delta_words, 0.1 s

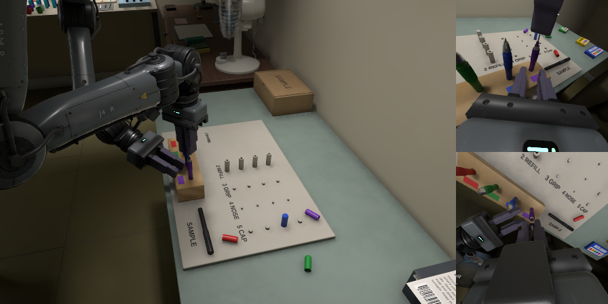R -96 468 644, 1 100 0, 86 -1 -52, 12. L -132 547 660, 86 34 -38, -41 0 -91, 25. Base. Camera 1409, 0 60 80, 100 0 0

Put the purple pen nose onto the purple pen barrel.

R down 5 close 4 L right 3 near 2 B500500500
